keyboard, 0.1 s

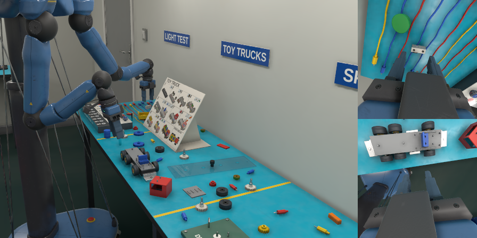R -236 507 1356, 24 97 -2, 48 -14 -87, 36. L -193 603 2271, 0 100 0, -73 0 -69, 50. Base. Camera 668, 0 31 95, 100 -1 0

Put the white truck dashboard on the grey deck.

L> d1 f13 s2
